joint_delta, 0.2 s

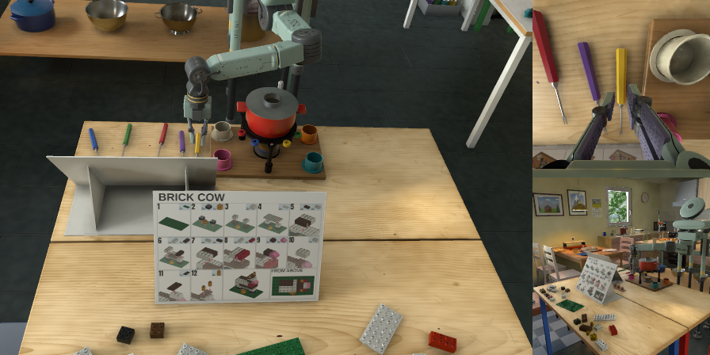R joints -15 103 96 94 82 82 104, 708 -286 52, 9 0 -100, 3 100 0, 21. Torso joints 590. Base. Camera 1948 -259 1139, -69 12 -71, 8 99 9

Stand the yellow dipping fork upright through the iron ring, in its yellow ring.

R500495505505506494495500 B500500500
